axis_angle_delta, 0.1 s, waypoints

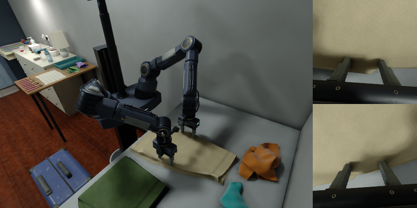R 546 -61 878, 0 0 -100, 97 26 0, 60. L 489 149 878, 0 -1 -100, -97 -26 0, 59. Base. Camera 982 -365 1600, -69 44 -58, 58 81 -8

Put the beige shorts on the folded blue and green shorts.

right position: 0.0 0.0 -1.1; rotation: 0.76 -0.65 0.08 0.1
left position: 0.0 0.0 -1.0; rotation: 0.37 -0.56 0.74 0.1
base: 0.0 0.0 0.0
